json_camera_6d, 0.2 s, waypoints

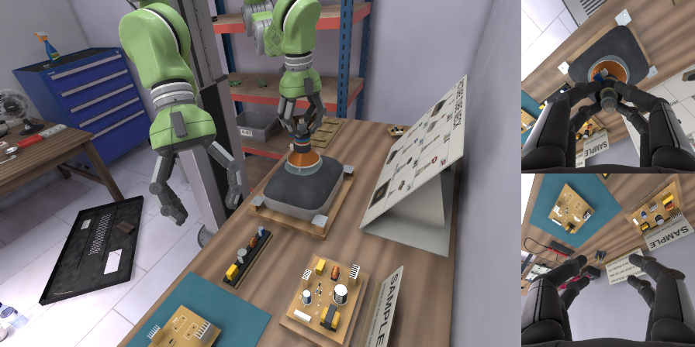R -83 49 406, 27 96 8, 95 -27 16, 60, tips 18 -38 147, 18 38 147, -18 38 147, -18 -38 147. L 104 -116 685, 13 79 59, 92 -32 22, 18, tips 19 16 145, 18 -18 146, -18 -17 146, -18 19 146. Base. Camera 557, -13 -80 -59
{"right": {"position": [-0.083, 0.049, 0.406], "rotation": [-0.172, -0.032, 0.985, 0.949, -0.275, 0.157], "gripper": 0.060, "thumb": [0.018, -0.038, 0.147], "index": [0.018, 0.038, 0.147], "middle": [-0.018, 0.038, 0.147], "ring": [-0.018, -0.038, 0.147]}, "left": {"position": [0.104, -0.116, 0.685], "rotation": [-0.367, -0.517, 0.774, 0.921, -0.318, 0.224], "gripper": 0.018, "thumb": [0.019, 0.016, 0.145], "index": [0.018, -0.018, 0.146], "middle": [-0.018, -0.017, 0.146], "ring": [-0.018, 0.019, 0.146]}, "base": [0.000, 0.000, 0.000]}

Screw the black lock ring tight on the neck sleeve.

{"right": {"position": [-0.083, 0.049, 0.406], "rotation": [-0.172, -0.032, 0.985, 0.949, -0.274, 0.157], "gripper": 0.059, "thumb": [0.018, -0.038, 0.147], "index": [0.018, 0.037, 0.147], "middle": [-0.018, 0.038, 0.147], "ring": [-0.018, -0.038, 0.147]}, "left": {"position": [0.105, -0.115, 0.686], "rotation": [0.119, -0.605, 0.787, 0.983, -0.037, -0.177], "gripper": 0.003, "thumb": [0.018, 0.006, 0.141], "index": [0.018, 0.002, 0.138], "middle": [-0.018, 0.002, 0.138], "ring": [-0.018, -0.002, 0.138]}, "base": [0.000, 0.000, 0.000]}
